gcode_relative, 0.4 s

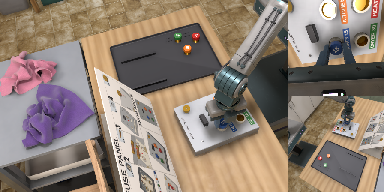R 587 369 67, 0 0 -100, -99 11 0, 30. Camera 906 787 999, -11 -55 -83, -93 34 -11

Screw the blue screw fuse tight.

G91 G1 X0.2 Y0.1 Z-0.8 A0.1 B0.0 C-39.3 S0.1
